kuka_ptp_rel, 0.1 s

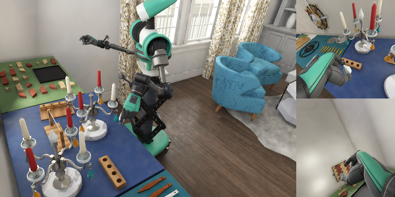R joints -16 29 15 125 16 -5 75, 497 -302 344, 81 57 -12, 53 -64 55, 14, tips 15 26 124, 15 68 126, 6 43 74, -10 40 66, -22 39 59. L joints -4 37 55 106 29 -91 34, 329 652 250, 27 -14 -95, -40 -92 3, 12, tips 17 -30 124, 15 -68 125, 6 -45 62, -10 -43 56, -22 -42 51. Torso joints 340. Base. Camera 492 1474 891, -28 -80 -52, -96 28 9

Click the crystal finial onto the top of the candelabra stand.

R: GRIP(14.6)
L: PTP_REL {A1 2.27, A2 2.07, A3 -2.10, A4 -0.34, A5 2.66, A6 -1.50, A7 -0.78}
L: GRIP(0.0)
L: SET_thumb({thumb_x -1.2, thumb_y -0.6, thumb_z 0.3})
